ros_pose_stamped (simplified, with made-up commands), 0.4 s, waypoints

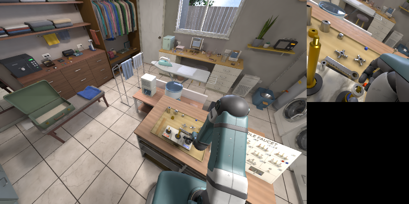R 479 34 96, 5 24 -97, 95 -31 -3, 20, tips 17 22 106, 17 71 108, 6 44 74. Base. Camera 16 199 941, 66 22 -71, 32 -95 0
pose: {position: {x: 0.4795, y: 0.0344, z: 0.0959}, orientation: {x: -0.803, y: -0.583, z: -0.093, w: 0.084}}
gripper: {position: 0.0204}
thumb: {thumb_x: 0.0169, thumb_y: 0.0223, thumb_z: 0.1064}
index: {index_x: 0.0167, index_y: 0.0715, index_z: 0.1078}
middle: {middle_x: 0.0064, middle_y: 0.0440, middle_z: 0.0736}
base: {forward: 0.0000, left: 0.0000, turn_left: 0.000}

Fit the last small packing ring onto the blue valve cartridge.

pose: {position: {x: 0.4796, y: 0.0344, z: 0.0958}, orientation: {x: -0.804, y: -0.581, z: -0.094, w: 0.086}}
gripper: {position: 0.0137}
thumb: {thumb_x: 0.0179, thumb_y: 0.0273, thumb_z: 0.1064}
index: {index_x: 0.0177, index_y: 0.0665, index_z: 0.1078}
middle: {middle_x: 0.0064, middle_y: 0.0440, middle_z: 0.0738}
